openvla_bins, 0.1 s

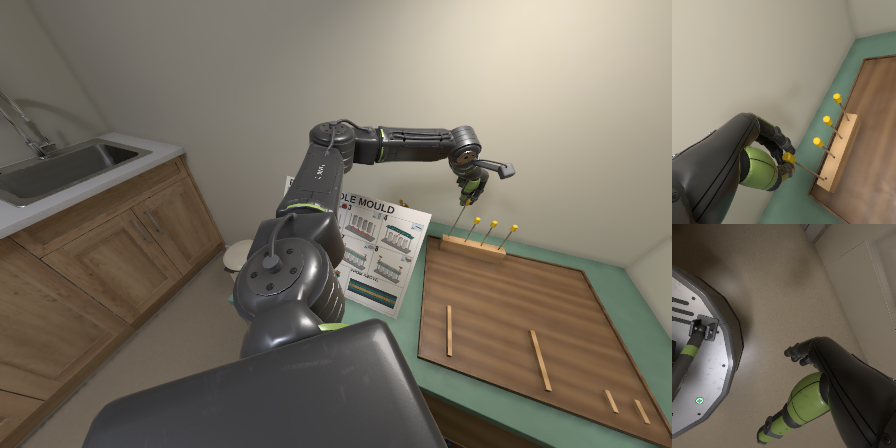R 196 986 384, -74 49 45, 67 61 43, 96, tips 15 -12 123, 21 106 124, 4 106 125, -13 107 122, -28 104 102. L 387 -69 667, 5 73 68, -83 41 -37, 2, tips 14 -38 124, 25 -60 126, 6 -51 123, -10 -42 56, -22 -42 51. Base. Head 73 42. Camera 1428, 0 -74 -67

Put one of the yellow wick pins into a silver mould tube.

128 128 128 128 128 128 255 128 128 128 128 128 128 128 128 128 128 128 128 128 128 128 128 128 128 128 129 128 14 128 131 128 128 125 128 128 126 128 128 128 128 128 128 128 128 128 128 128 128
